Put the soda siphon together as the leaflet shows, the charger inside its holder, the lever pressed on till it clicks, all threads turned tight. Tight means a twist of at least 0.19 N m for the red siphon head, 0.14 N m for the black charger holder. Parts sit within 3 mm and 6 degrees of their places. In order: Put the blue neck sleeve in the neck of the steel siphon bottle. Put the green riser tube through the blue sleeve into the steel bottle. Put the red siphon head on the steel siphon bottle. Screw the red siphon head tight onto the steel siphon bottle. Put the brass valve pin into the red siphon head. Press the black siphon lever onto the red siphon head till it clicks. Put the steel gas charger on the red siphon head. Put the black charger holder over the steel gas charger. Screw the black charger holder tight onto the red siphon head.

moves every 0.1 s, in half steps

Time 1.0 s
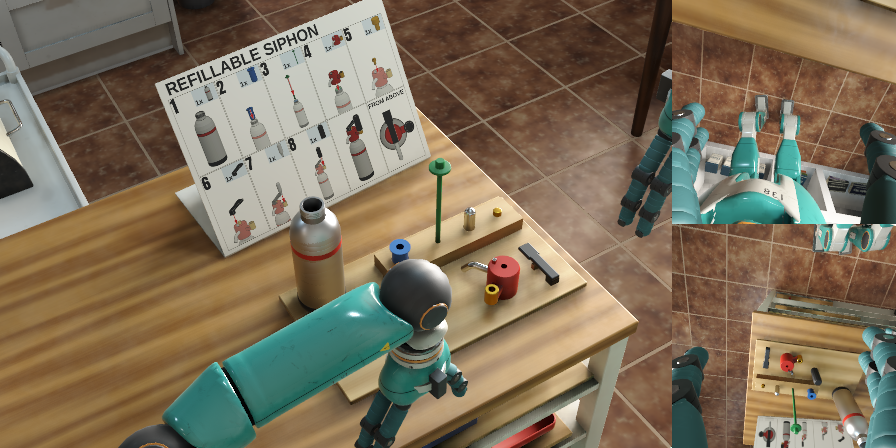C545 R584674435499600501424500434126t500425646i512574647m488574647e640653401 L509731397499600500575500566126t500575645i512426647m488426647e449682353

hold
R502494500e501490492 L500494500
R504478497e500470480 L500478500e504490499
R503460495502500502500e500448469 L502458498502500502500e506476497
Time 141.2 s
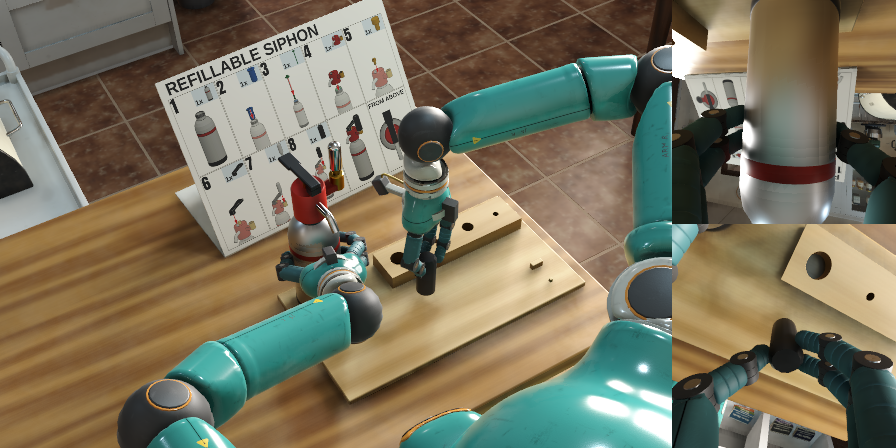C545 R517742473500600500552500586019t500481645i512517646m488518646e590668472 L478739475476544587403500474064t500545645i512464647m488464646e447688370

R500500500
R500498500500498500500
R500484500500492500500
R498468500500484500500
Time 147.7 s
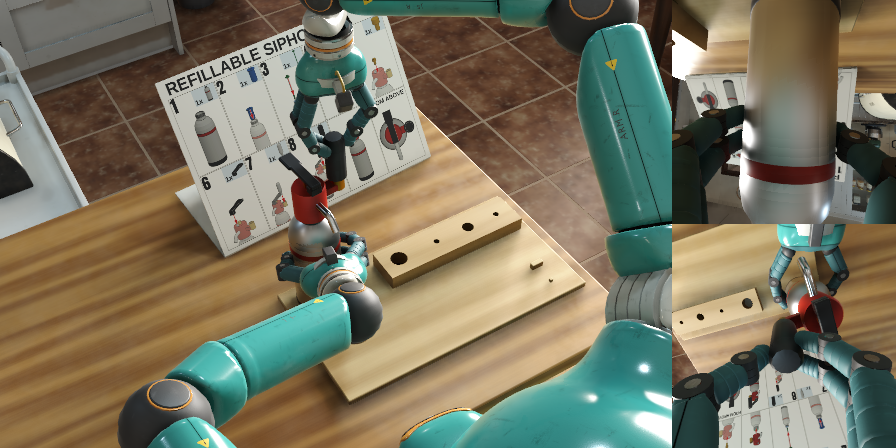C545 R487691482497600501403498477018t500482644i512517646m488518646e559631456 L478739475477544587403500474064t500545645i512464647m488464647e447688370

R500502500500514500500
hold
hold
Rt500518493i500486495m500486495
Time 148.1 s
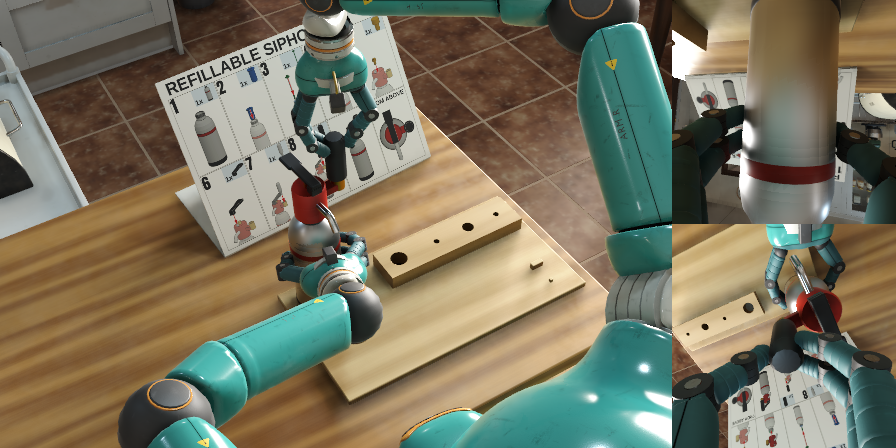C545 R487691482497600501401497483018t500482644i512517646m488518646e559631456 L478739475476544587403500474064t500545645i512464647m488464647e447688370

Rt500506498i500495499m500495499
R500500500t500499500i500501500m500501500
Rt500498500i500502500m500502500
Rt500497500i500503500m500503500
Rt500496500i500504500m500504500
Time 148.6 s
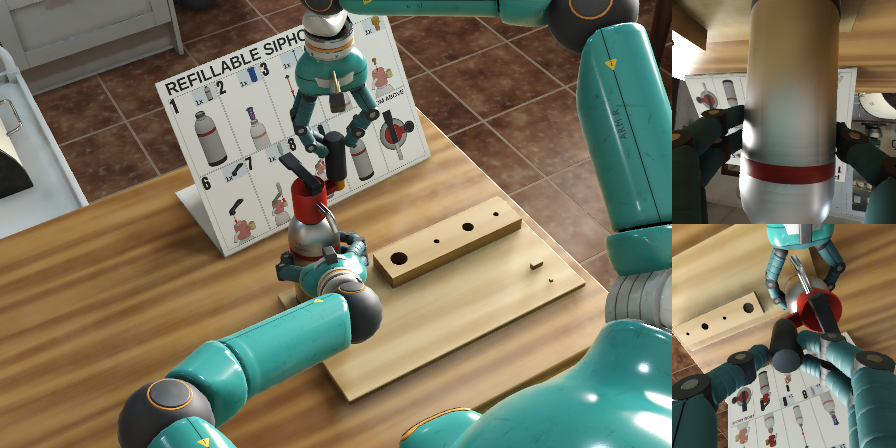C545 R487691482497600501401498483024t500479645i512519647m488520646e559631456 L478739475476544587403499474064t500545645i512464647m488464647e447688370

Rt500495500i500506500m500505500
Rt500497500
Ri500503500
hold
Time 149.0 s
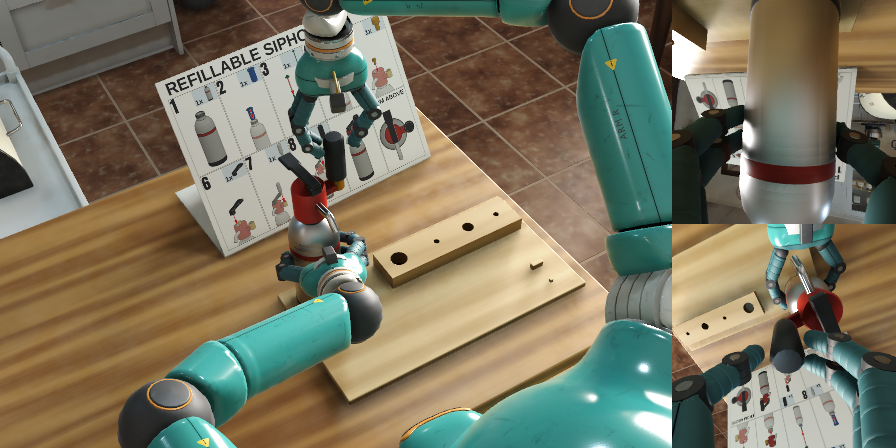C545 R487692482497600501402498483033t500475645i512525647m488525646e559631456 L478738475476544587403500474064t500545645i512464647m488464647e447688370

hold
R500498500500500498500
R500496500499496494500
R500498498499470496500t500499500
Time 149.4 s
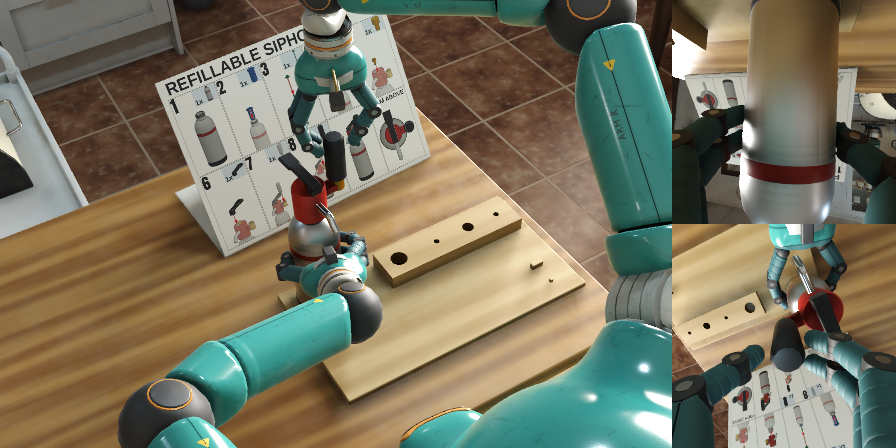C545 R488691483499600500402499482033t500475645i512525647m488525646e558631456 L478738475476544587403500474064t500545645i512464647m488464647e447688370

R500500500500440498500
R500500502498412500500
R500500502498394500500e502512510
R498500502500386500500
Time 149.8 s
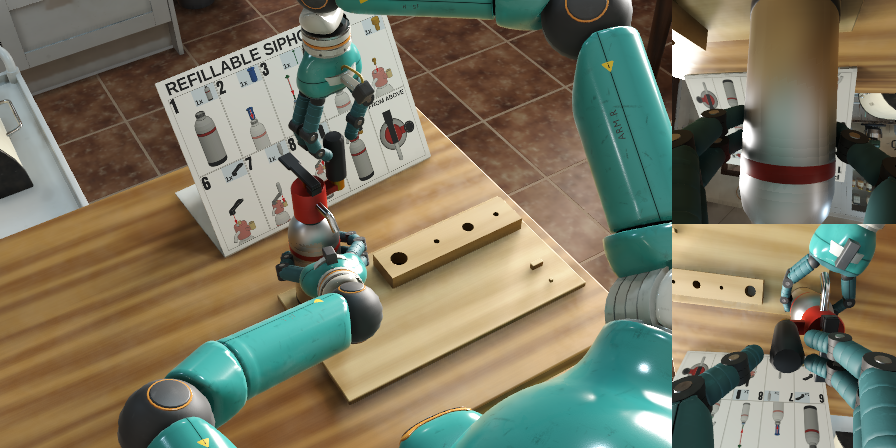C545 R488691483500600500429500429034t500474645i512525647m488525646e558633458 L478738475476544587403500474064t500545645i512464647m488464647e447688370

R498500500500384500500
R498502500498384500500
R498500500498382500500
R498500500500384500500e499510506
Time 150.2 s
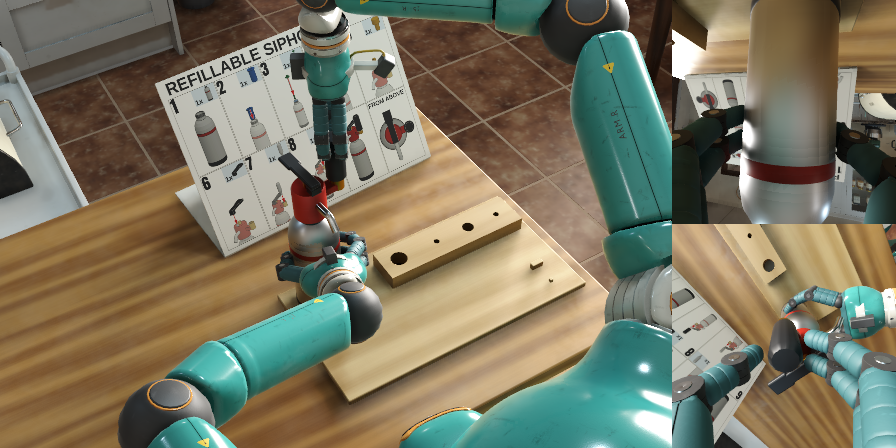C545 R487691483500600500508500400034t500474645i512525647m488525646e558637460 L478738475476544587403500474064t500545645i512464647m488464647e447688370

R498500500500384500500
R498500498500384500500
R498500498498384500500
R498500498498382500500
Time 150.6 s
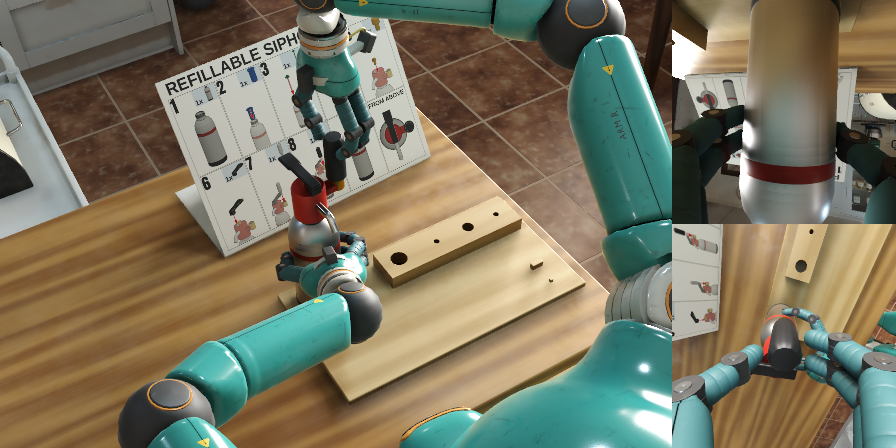C545 R487691483500600500581500441034t500474645i512525647m488525646e558640462 L478738475476544587403500474064t500545645i512464647m488464647e447688370

R498500498500382500500e499508504
R500500498500384500500
R499498496498384500500
R500502498498384500500
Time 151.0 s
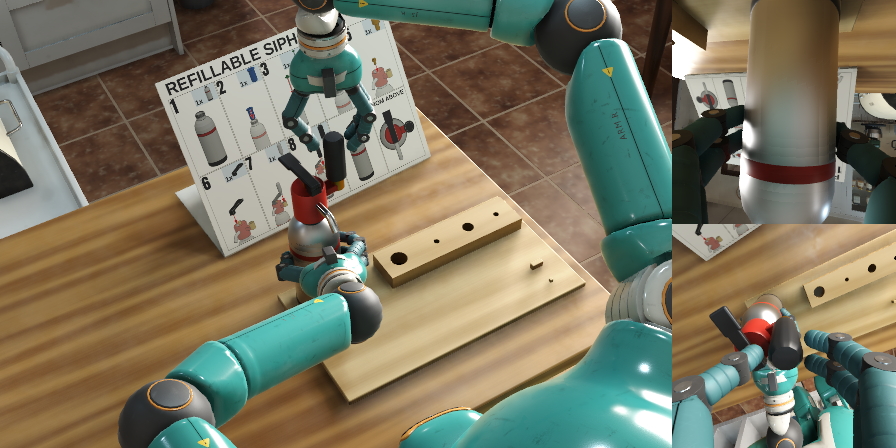C545 R486691482500600500597500524034t500474645i512525647m488525646e558643464 L478738475476544587403500474064t500545645i512464647m488464647e447688370

R500502500500384500500e501506504
R502500498500382500500
R501498496498382500500
R502498498498384500500
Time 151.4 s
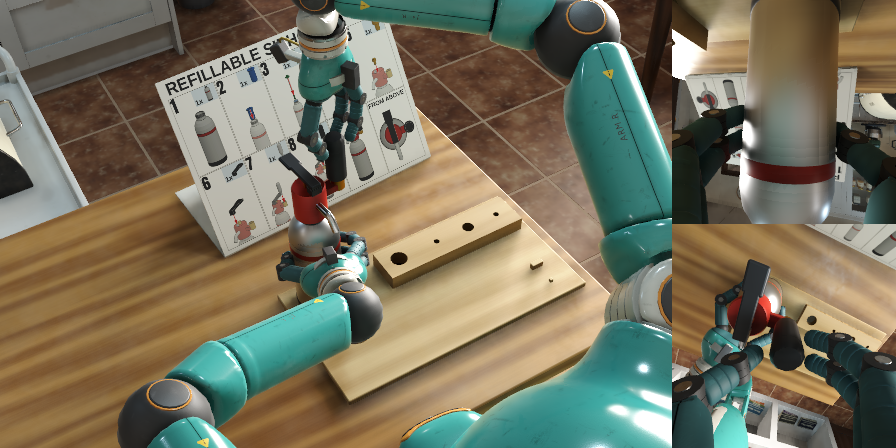C545 R487691482500600500544500590034t500474645i512525647m488525646e558645465 L478738475476544587403500474064t500545645i512464647m488464647e447688370

R502500500498384500500
R502500500500384500500e501506504
R502500500500382500500
R502500500498382500500
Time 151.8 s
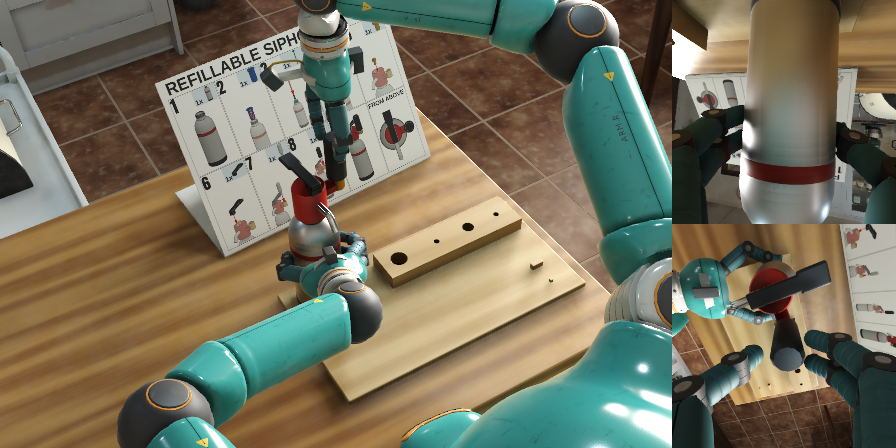C545 R487691482500600500460500592034t500474645i512525647m488525646e558647466 L478739475477544587403500474064t500545645i512464647m488464647e446688370

R500500500498386500500
R500500500500406500500
R500500500500428500500e500502500
R500500500500458500500
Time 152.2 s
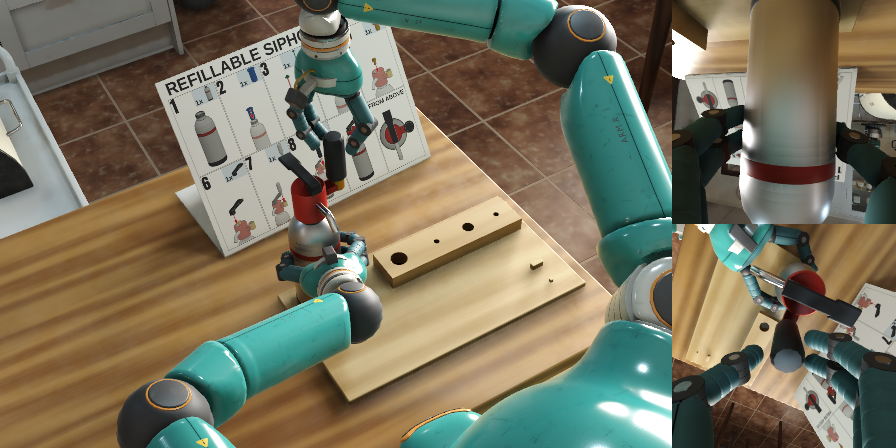C545 R487691482500600500410500544034t500474645i512525647m488525646e558649467 L478738475476544587403500474064t500545645i512464647m488464647e447688370

hold
hold
hold
Rt500503500i500498500m500497500
Rt500504499i500496499m500497499
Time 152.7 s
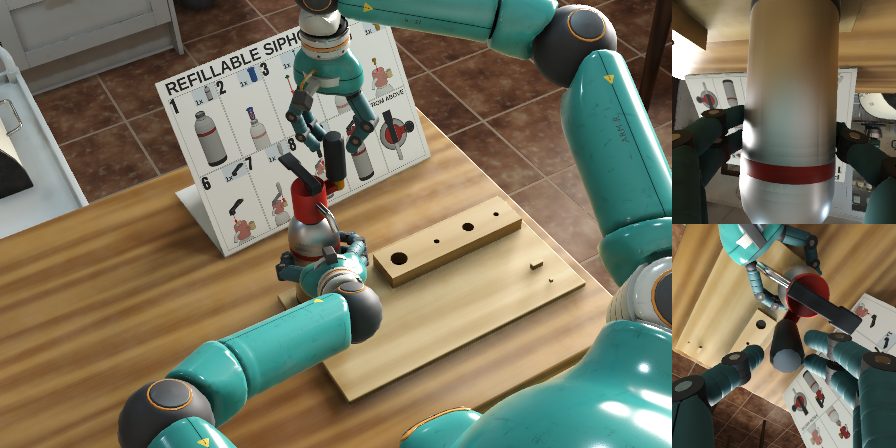C545 R487691482500600500408500538032t500475645i512524647m488524646e558649467 L478739475476544587403500474064t500545645i512464647m488464647e447688370

R498500500t500502500i500497500m500497500
Rt500503500i500495500m500496500
Rt500503501
Rt500503501i500495500m500496500
